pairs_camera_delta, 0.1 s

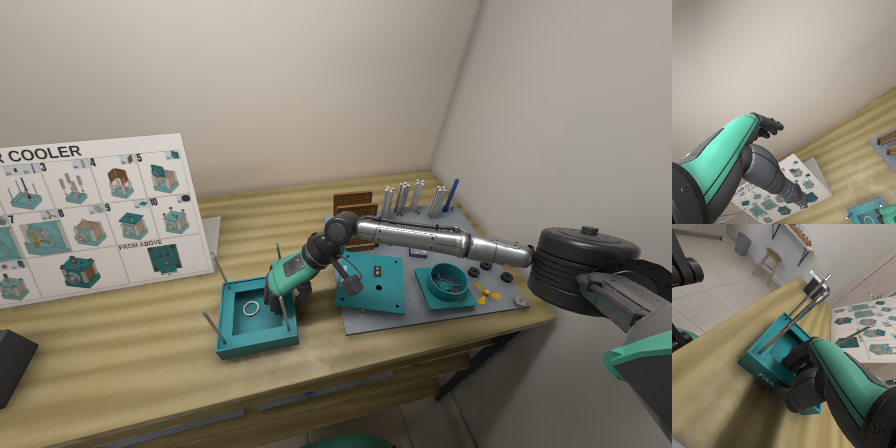R -99 173 560, -9 72 69, -94 17 -30, 15, tips 15 31 123, 21 63 125, 4 59 124, -12 60 122, -28 61 109. L -197 -321 297, -2 71 71, 23 69 -69, 96, tips 15 12 123, 21 -106 124, 4 -106 125, -13 -107 122, -28 -104 102. Base. Head -14 41. Camera 549, 1 -71 -70

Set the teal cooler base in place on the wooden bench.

R: position x=+1 y=-1 z=-2 rotation rx=-0.2 ry=-0.5 rz=+0.6 grip=-15 thumb thumb_x=+0 thumb_y=+25 thumb_z=-9 index index_x=-1 index_y=-18 index_z=-7 middle middle_x=+0 middle_y=-5 middle_z=-3 ring ring_x=+1 ring_y=-8 ring_z=-3 little little_x=+1 little_y=-2 little_z=-1 | L: position x=+0 y=+0 z=+0 | base forward=+0 left=+0 turn_left=+0.0 | head pan=+0.1 tilt=+0.0
